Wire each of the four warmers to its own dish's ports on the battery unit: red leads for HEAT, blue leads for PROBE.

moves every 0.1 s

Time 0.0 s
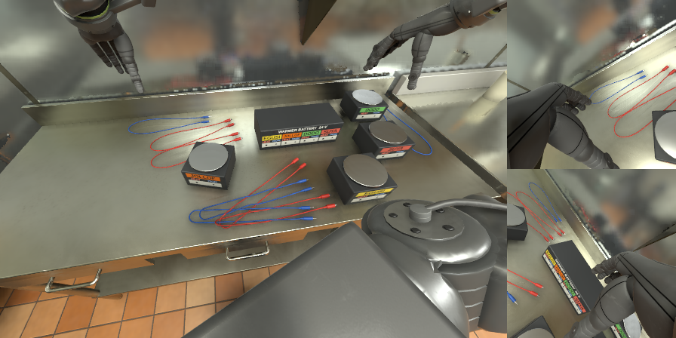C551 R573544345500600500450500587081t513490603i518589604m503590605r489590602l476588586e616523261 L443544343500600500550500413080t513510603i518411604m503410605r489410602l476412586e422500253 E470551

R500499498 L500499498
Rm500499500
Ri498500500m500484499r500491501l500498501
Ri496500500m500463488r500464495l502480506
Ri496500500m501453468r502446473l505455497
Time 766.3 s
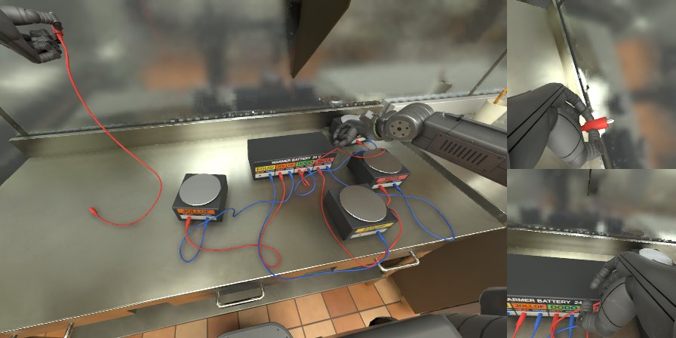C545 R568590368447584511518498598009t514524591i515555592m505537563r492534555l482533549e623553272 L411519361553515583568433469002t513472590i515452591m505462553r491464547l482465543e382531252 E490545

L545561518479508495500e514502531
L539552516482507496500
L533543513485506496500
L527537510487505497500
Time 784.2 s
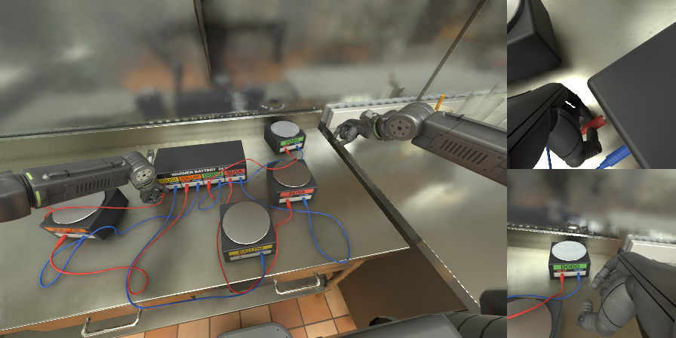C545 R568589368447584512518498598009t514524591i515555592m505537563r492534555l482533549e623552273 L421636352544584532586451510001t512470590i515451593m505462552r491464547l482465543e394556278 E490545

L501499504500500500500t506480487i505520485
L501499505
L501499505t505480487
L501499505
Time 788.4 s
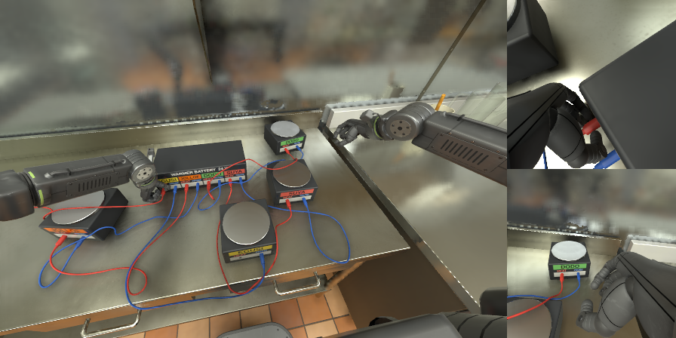C545 R568589368447584511518498598009t514524591i515555592m505537563r492534555l482533549e623552272 L421636353544584532586451510009t514476591i514445592m505464562r492466555l482467550e395556278 E490545

L497495496
L497491495e497493497
L497482491e494487493
L498471487
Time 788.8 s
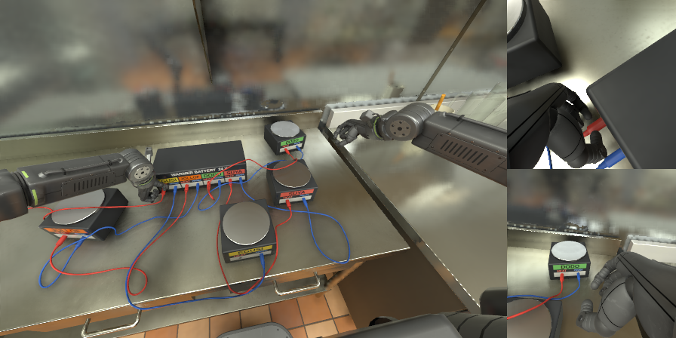C545 R568590368447584511518498598009t514524591i515555592m505537563r492534555l482533549e623552272 L420634352544584532586451510009t514476591i514445592m505464562r492466556l482467550e394555277 E490545

L500459485
L501454485
L501464489
hold
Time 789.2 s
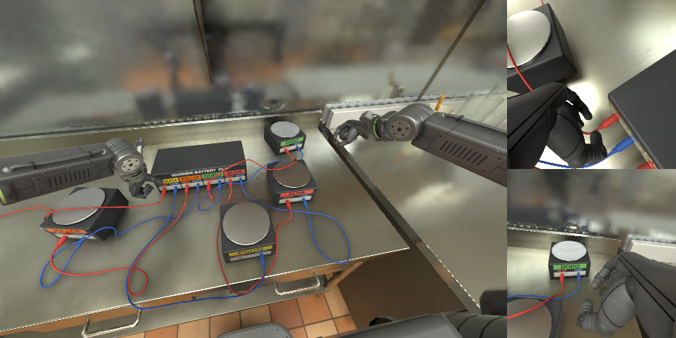C545 R568590368447584511518498598009t514524591i515555592m505537563r492534555l482533549e623553272 L420623348544584532586451510009t514476591i514445592m505464562r492466556l482467550e390549272 E490545

L500491497
hold
hold
hold
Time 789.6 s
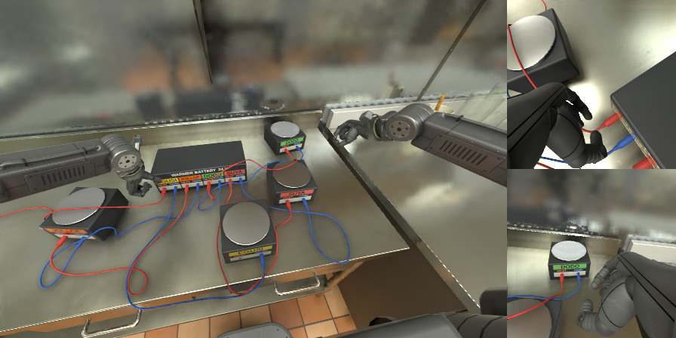C545 R568590368447584511518498598009t514524591i515555592m505537563r492534555l482533549e623553272 L420619347544584532586451510009t514476591i514445592m505464562r492466556l482467550e389548271 E490545

hold
hold
R491511500500498500500t500499500i500501500 L498484499500502501500
R482523501500496499500 L495468498501505502500e497485493
R476532502499495499500 L486457497504514507500e492480485
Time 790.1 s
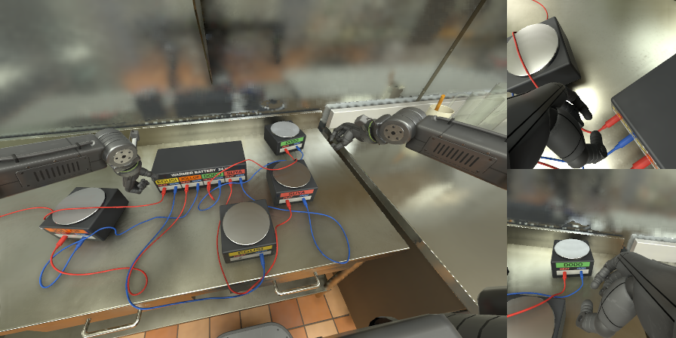C545 R566594368447584510515498599010t514524591i515555592m505537563r492534555l482533549e622553273 L420614347544584531587452507009t514476591i514445592m505464562r492466556l482467550e389546270 E490545

R475532502499495499500 L477457494506524512500
R481523501 L469465492510532515500
L466475490512536516500
L464485488515538515500
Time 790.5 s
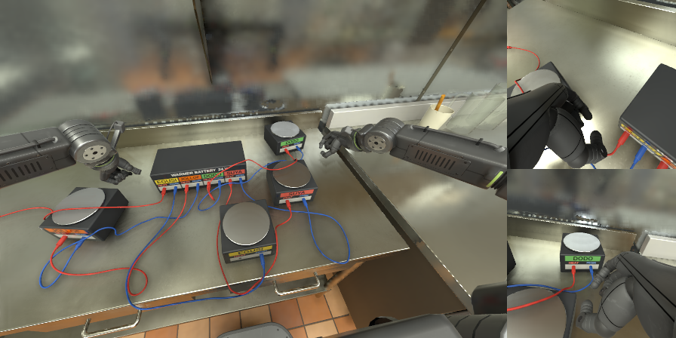C545 R560601369447585507512499599010t514523591i515556592m505537563r492534555l482533549e620554278 L412604345541587526591464478009t514476591i514445592m505464562r492466556l482467550e383542261 E490545

L464490487517539514500
L464487486519539512500
L465482486520538509500
L468476486519535506500
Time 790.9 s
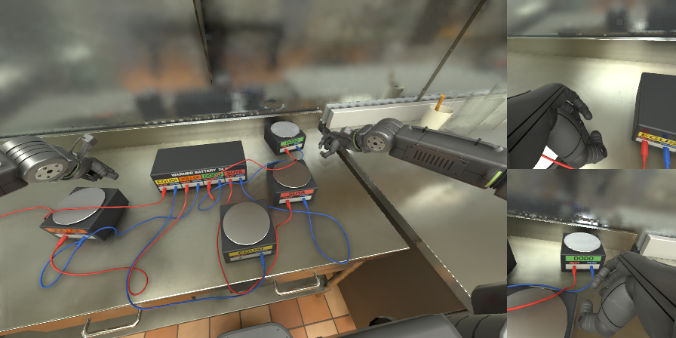C545 R560602369447585507512499599010t514523591i515556592m505537563r492534555l482533549e620554278 L399599342541588526572486432009t514476591i514445592m505464562r492466556l482467550e376546244 E490545

L471474487518531504500
L476475489515525503500
L481478492512519501500
L488485495508512501500
